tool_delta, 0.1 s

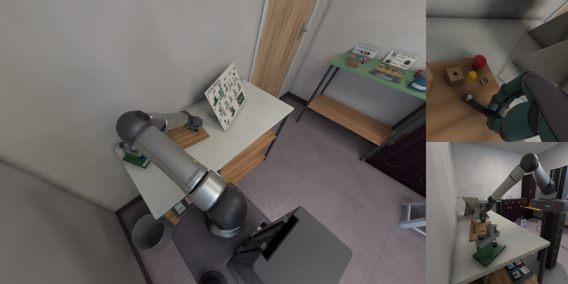R -120 763 677, 0 100 0, 37 0 93, 5, tips 15 37 124, 23 57 125, 6 56 125, -10 43 56, -22 41 51. Base. Camera 806, 0 80 60, 100 0 0

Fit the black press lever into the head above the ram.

R503496496500501495495t500512496i499494498m500494497r500500500l500500500 B500500500
